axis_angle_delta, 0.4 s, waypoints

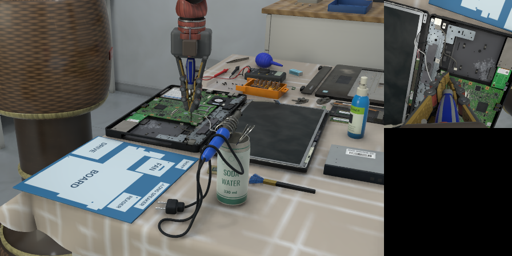R 440 -348 64, 0 0 -100, -99 13 0, 10. Base. Camera 416 -1443 457, 2 92 -39, 100 -2 1

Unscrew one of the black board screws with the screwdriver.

position: -0.3 0.2 0.0; rotation: 0.00 0.00 -1.00 54.1; gripper: 0.1
base: 0.0 0.0 0.0
